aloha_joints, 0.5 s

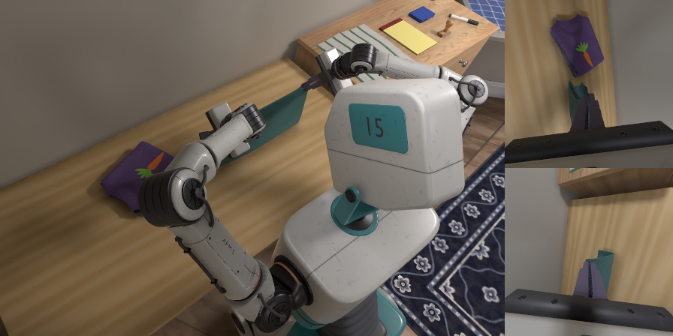R joints 140 65 -121 114 -89 72 -45, 520 -313 202, 56 2 -83, -83 -3 -56, 4. L joints 146 20 -124 111 -78 61 -6, 501 80 202, 56 3 -83, 83 3 56, 4. Torso joints 201. Base. Camera -59 455 1027, 41 -41 -81, -60 -79 10
[2.551, 0.341, -2.157, 1.937, -1.363, 1.063, -0.105, 0.03, 2.451, 1.132, -2.109, 1.989, -1.561, 1.251, -0.784, 0.03, 0.201, 0.000, 0.000, 0.000]

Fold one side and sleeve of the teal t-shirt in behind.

[2.538, 0.356, -2.178, 2.072, -1.358, 1.023, -0.014, 0.05, 2.428, 1.210, -2.135, 2.130, -1.583, 1.294, -0.722, 0.00, 0.202, 0.000, 0.000, 0.000]
